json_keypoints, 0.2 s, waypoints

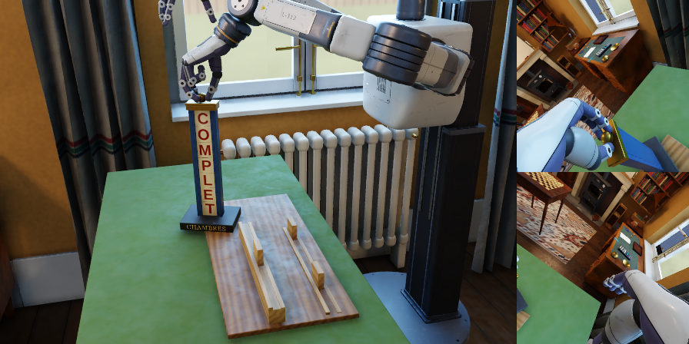R 624 -44 470, 0 0 -100, 100 0 0, 96, tips 15 -12 123, 21 106 124, 4 106 125, -13 107 122, -28 104 102. L 626 168 329, 6 -1 -100, -95 32 -6, 11, tips 15 -33 124, 25 -61 126, 6 -58 125, -10 -43 56, -22 -42 51. Camera 729 1266 607, -18 -90 -39, -98 21 -3
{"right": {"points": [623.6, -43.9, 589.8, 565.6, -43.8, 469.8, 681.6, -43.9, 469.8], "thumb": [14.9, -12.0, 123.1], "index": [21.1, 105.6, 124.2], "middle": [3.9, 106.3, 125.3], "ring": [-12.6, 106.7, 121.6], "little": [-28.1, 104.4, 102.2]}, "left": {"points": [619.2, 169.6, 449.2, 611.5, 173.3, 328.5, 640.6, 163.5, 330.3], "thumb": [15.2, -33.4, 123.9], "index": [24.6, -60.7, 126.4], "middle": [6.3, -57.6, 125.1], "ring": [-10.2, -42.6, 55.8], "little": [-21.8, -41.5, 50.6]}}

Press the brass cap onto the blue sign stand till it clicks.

{"right": {"points": [624.6, -43.4, 589.1, 566.5, -43.4, 469.2, 682.5, -43.4, 469.1]}, "left": {"points": [619.1, 169.4, 452.2, 616.6, 171.7, 331.8, 635.5, 165.3, 333.0], "thumb": [15.8, -41.0, 122.1], "index": [22.9, -53.5, 124.3], "middle": [6.3, -53.6, 123.3], "ring": [-10.2, -42.6, 56.7], "little": [-21.1, -40.7, 51.0]}}
